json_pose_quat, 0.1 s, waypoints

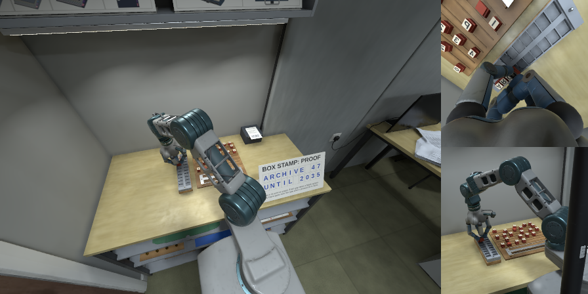R 611 237 77, 0 -13 -99, -2 99 -13, 13, tips 0 -16 158, -23 0 97, 0 16 158, 15 0 129. Base. Camera 19 143 752, 68 -17 -71, -24 -97 0
{"arm": {"position": [0.611, 0.237, 0.077], "rotation": [0.000, -0.008, 0.998, -0.063], "gripper": 0.013, "thumb": [0.000, -0.016, 0.158], "index": [-0.023, 0.000, 0.097], "middle": [0.000, 0.016, 0.158], "ring": [0.015, 0.000, 0.129]}, "base": [0.000, 0.000, 0.000]}

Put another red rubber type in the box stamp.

{"arm": {"position": [0.611, 0.239, 0.065], "rotation": [0.000, -0.003, 0.998, -0.063], "gripper": 0.000, "thumb": [0.000, -0.011, 0.155], "index": [-0.023, 0.000, 0.098], "middle": [0.000, 0.007, 0.153], "ring": [0.018, 0.000, 0.125]}}
